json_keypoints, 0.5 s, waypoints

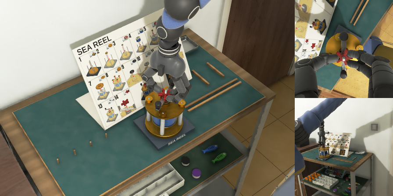R 620 -47 171, 0 0 -100, -96 -29 0, 22, tips 0 -26 159, 15 18 161, -15 21 160. Base. Camera 54 594 1039, 49 -49 -72, -70 -72 1
{"arm": {"points": [620.0, -47.1, 290.9, 640.3, -40.6, 170.9, 599.7, -52.9, 170.9], "thumb": [0.0, -25.7, 158.9], "index": [15.2, 17.7, 160.8], "middle": [-15.2, 20.7, 160.3]}, "base": [0.0, 0.0, 0.000]}

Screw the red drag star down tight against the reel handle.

{"arm": {"points": [619.8, -46.8, 290.6, 631.5, -49.9, 170.6, 609.1, -44.1, 170.6], "thumb": [0.0, -12.3, 152.6], "index": [15.2, 7.4, 154.8], "middle": [-15.2, 7.7, 154.7]}, "base": [-0.1, 0.0, 0.000]}
